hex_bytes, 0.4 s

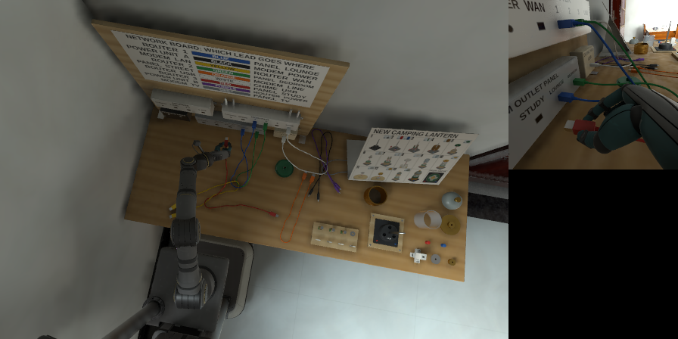R -109 1275 361, 17 65 74, 98 0 -22, 4, tips 13 27 104, 17 49 106, 5 37 53. Base. Camera 1356, 1 98 19, 100 -1 0

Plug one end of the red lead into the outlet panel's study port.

8BA7FF8EB8108097F1FFF8178007FC80D7F47F5800800800800800800
